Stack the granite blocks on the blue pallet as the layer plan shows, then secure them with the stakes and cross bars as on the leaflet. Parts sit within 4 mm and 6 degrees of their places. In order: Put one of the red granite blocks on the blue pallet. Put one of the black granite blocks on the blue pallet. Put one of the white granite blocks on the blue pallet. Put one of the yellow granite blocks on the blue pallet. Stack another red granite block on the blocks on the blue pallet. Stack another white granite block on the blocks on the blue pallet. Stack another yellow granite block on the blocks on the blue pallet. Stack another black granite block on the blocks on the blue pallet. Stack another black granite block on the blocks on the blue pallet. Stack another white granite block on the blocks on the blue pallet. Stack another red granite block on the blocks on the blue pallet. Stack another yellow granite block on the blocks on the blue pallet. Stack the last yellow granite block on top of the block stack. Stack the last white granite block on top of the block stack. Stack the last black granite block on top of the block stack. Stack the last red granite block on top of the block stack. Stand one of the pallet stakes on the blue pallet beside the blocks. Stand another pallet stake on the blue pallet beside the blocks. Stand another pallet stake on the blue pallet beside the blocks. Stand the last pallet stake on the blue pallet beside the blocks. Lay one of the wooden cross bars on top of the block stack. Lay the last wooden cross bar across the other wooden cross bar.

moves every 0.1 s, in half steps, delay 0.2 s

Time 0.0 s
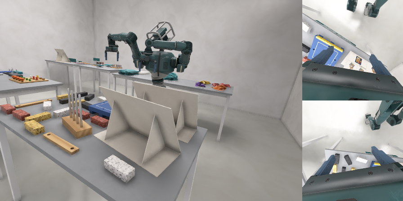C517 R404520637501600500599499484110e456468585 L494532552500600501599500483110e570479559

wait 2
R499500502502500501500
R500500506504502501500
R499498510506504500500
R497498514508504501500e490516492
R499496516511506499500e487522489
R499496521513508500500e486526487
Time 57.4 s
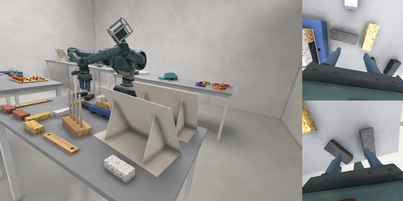C517 R349588590500600500417500556070e303508645 L374579533500600500419500559070e445497535

R463516534502496501500 L439554513
R475510523 L458538507499496502500
R484508516500498500500 L473524504
hold
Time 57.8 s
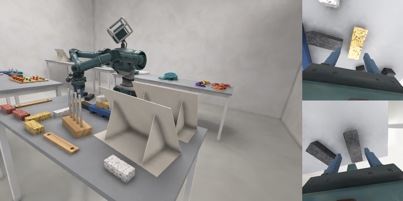C517 R340591597500600500416500554070e301510656 L361591536500600501417500556070e431508541

R497500501 L496502499
hold
L500500500
hold
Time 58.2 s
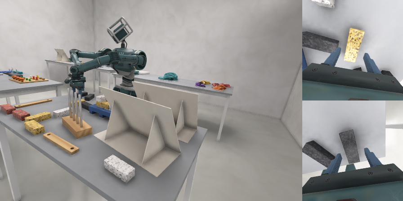C517 R340592598500600500415500553070e301511658 L360592536500600500417499556070e430509542

hold
L501500498
R499500497
L501500498
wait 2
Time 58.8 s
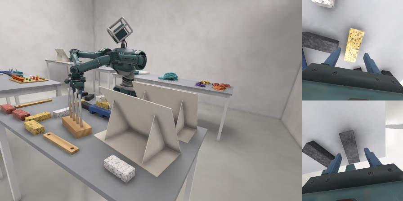C517 R339592598500600500415500553070e301510658 L360592536499600500417499556070e430509542

hold
L501510503
L502522505
L502534507499500497500
L501540504
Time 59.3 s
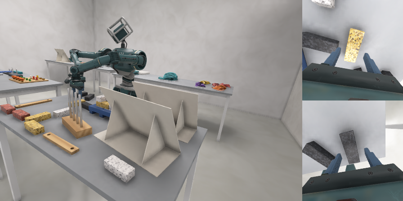C517 R339592598500600500415500553070e301511658 L360593536499600500417499556070e430510542

L499542502
L500540500500500500460
L500530500500500500460
L500520500500500500460
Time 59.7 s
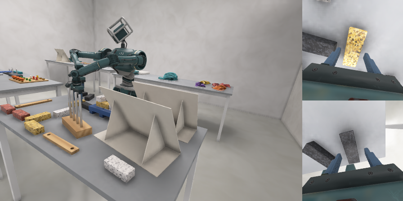C517 R339592598500600500415500553070e301511658 L360601537501600500417501556070e428516543

L501510498500500500460
L500504500500500500460
L500500500499500502460
L500500500500500500490
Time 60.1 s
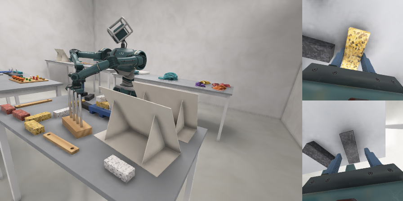C517 R339592598500600500415500553070e301511658 L360605536501600500417501556045e428518544

L500500500500500500490
L500500500500500500490
hold
hold
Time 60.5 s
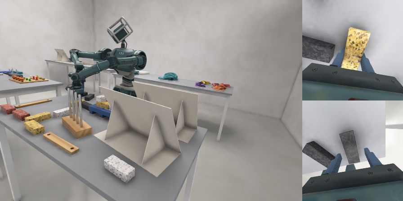C517 R339592598500600500415500553070e301511658 L360605536500600500417500556045e428518544

L500484500
L501466498e506470496
L499436497e510452491
L505414498500504500500e519438488
L520416496500512500500
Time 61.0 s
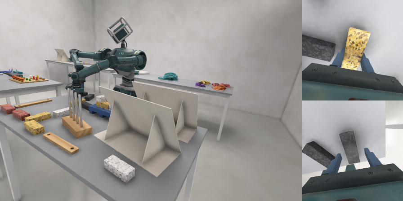C517 R339592598500600500415500553070e301510658 L360601536500600500417500556045e429513543

L540434495500522500500
L563446494500534500500
L577448491500542500500
L587450487500546500500
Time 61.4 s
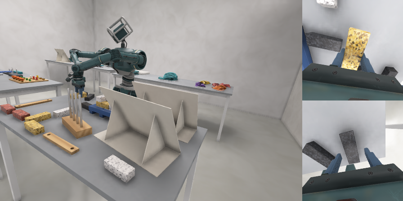C517 R339592598500600500415500553070e301510658 L366586536500600500424500565045e438501537

L589450488500548500500
L591450489500548500500
L591450489500548500500
L591450489500550500500
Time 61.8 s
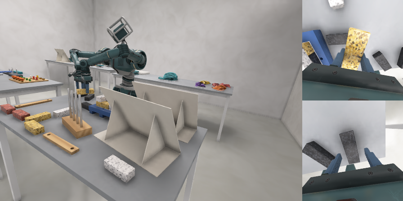C517 R339592598500600500415500553070e301510658 L386575533500600500453500588045e457492531

L591456489501550498500
L591470489501550498500
L595484488501550498500e598494504
L598494487500550500500e596500510
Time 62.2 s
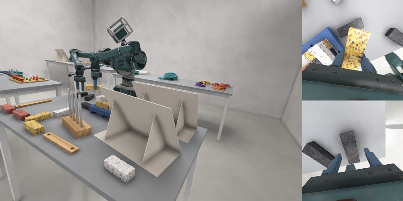C517 R339592598500600500415500553070e301510658 L403567531500600500482500598045e477489529

L595498488500550500500
L595502488501552498500
L592508489499550497500
L582514490500542500500
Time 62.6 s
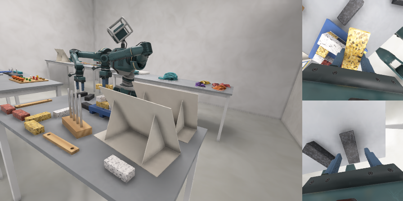C517 R339592598500600500415500553070e301510658 L425566528500600500524500597045e498490532

L566516493500534500500
L544512494500524500500
L527508496501516498500
L513502500
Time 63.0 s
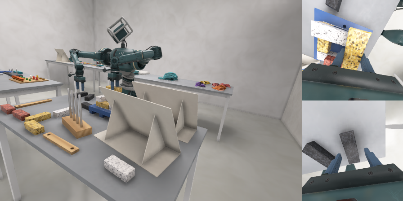C517 R339592598500600500415500553070e301510658 L439569526500600500546500589045e512495536

L504498499500502500500
hold
hold
R506502502 L499504502
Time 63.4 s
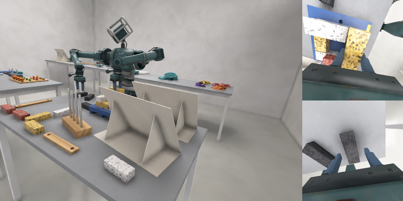C517 R339592598500600500415500553070e301510658 L441570526500600500551500586045e514496537

R511506506 L501512503
R513512506 L501524503499500497500e493502496
R511518506 L500530500e489502494
R506530502e501506485 L501532496500500500500e498518495
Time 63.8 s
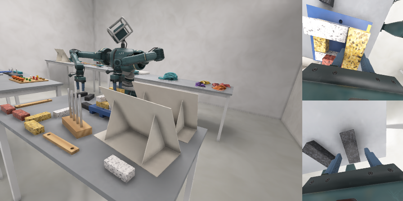C517 R341593598500600500415500553070e301511657 L441573526501600500551500586045e513497536

R504540501 L503530492e499526496
R500542500 L503526492e503522497
R499540502500498500460 L500522494500500500518e495510496
R497532501500498500460 L501516496e501508498
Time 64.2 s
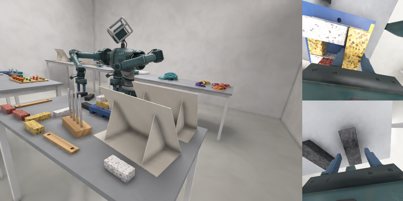C517 R342599599500600500415500553070e302513654 L442580525501600500551500586045e512501535

R500520500500500500460 L501510498e503504499
R500508500500500500460 Le498500499
R500504500500500500460
R500502500500500500490
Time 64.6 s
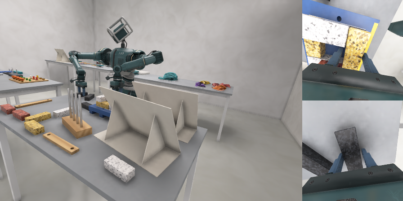C517 R342605599500600500415500553045e302515653 L442583525501600500551500586063e512501535

R500502500500500500490
R500502500500500500490
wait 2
R500494500 L500486500
R500482500 L498468499
R501460498 L496446501
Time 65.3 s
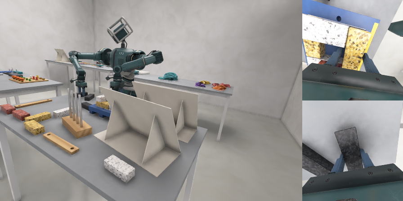C517 R342605599500600500415500553045e302515653 L442582525501600500550500586063e512501535

R501444498 L494436506500504500507
R497436501 L480448516500510500500
R492440506 L462468529500516500500
R479452512 L440486547500524500500
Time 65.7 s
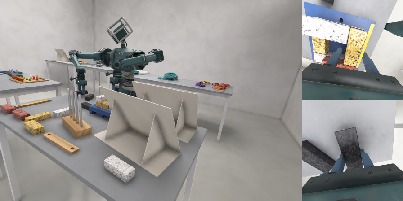C517 R342595599500600500415500553045e301512656 L440571526501600500553500585070e512498536

R468468521 L423498558500530500500e421478473
R452478530 L411508567500534500500e404480471
R443484536 L411518567500534500500e396490475
R447488532 L414526566500534500500e395502481
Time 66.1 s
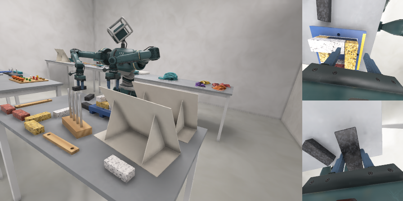C517 R335588603500600500415500553045e301509666 L425569537501600499569500572070e497494531

R457490526 L414530566502534501500e390508488
R473494518 L414534566501534503500e389514496
R483494511 L412534565499534502500e387520503
R492496506 L414534566499534502500e390522511
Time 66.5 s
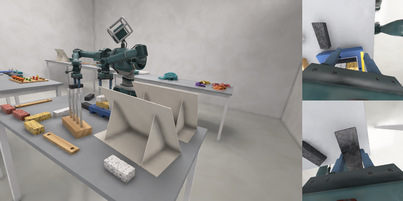C517 R326586608500600500415500553045e303509677 L407576551501600500585499553070e473495528

L415532564502534501500e394524519
L414532566502534501500
L414532566500534500500
L414534566499534502500
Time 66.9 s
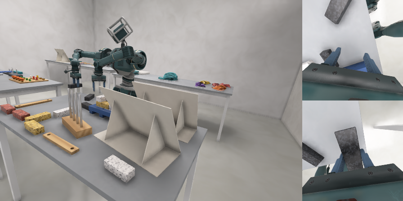C517 R325586609500600500415500553045e303510678 L391582563501600500594499533070e451500532

L417532563499532502500
L426530555501530503500
L438524546500524500500
L458516530500516500500
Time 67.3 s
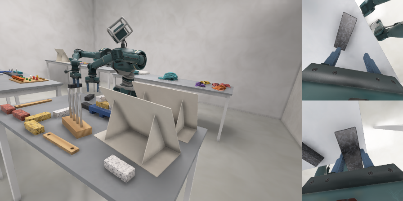C517 R325586609500600501415500553045e303510678 L373589577501600500599499510070e432507541

L475510519499510502500
L489504507
L497502501500502500500
hold
